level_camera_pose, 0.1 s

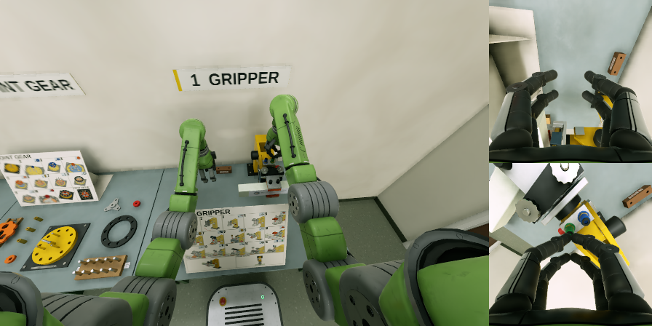R 141 537 524, 5 99 14, -82 -4 57, 0, tips 19 -6 147, 18 9 147, -18 7 147, -18 -8 147. L -155 598 452, 6 100 4, -13 -3 99, 40, tips 18 28 147, 18 -28 147, -18 -28 147, -18 28 146. Base. Camera 1610, 0 76 65, 100 0 0
R535634381505599514418496557000t500500500i500500500m500500500r500500500 L461649363506600504487497599040t500500500i500500500m500500500r500500500 B500500500

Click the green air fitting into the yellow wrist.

R535635381t500504499i500494499m500494498r500506498 L461649363506600504487497599041
